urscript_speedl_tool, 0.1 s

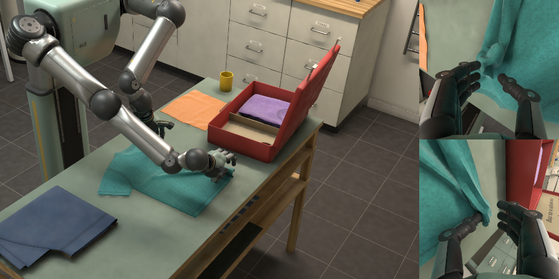R 106 1143 1452, 43 62 65, 35 -78 51, 29, tips 0 -24 145, 23 23 146, 0 23 146, -23 23 146. L -155 1122 1558, 13 94 33, -26 35 -90, 31, tips 0 25 145, 23 -24 146, 0 -24 146, -23 -23 147. Base. Camera 1190, 3 58 82, 100 -5 0

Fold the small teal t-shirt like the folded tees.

speedl(in_tool([0.003, 0.016, -0.051, 0.00, 0.00, 0.00]), a=5) # right
rq_move(182) # right
set_thumb([0.000, -0.023, 0.000]) # right
set_index([0.000, 0.030, 0.000]) # right
set_middle([0.000, 0.025, 0.000]) # right
set_ring([0.000, 0.028, 0.000]) # right
speedl(in_tool([-0.007, 0.009, -0.046, 0.00, 0.00, 0.00]), a=5) # left
rq_move(178) # left
set_thumb([0.000, 0.038, 0.000]) # left
set_index([0.000, -0.036, 0.000]) # left
set_middle([0.000, -0.038, 0.000]) # left
set_ring([0.000, -0.036, 0.000]) # left
set_base([0.000, 0.000, 0.00])
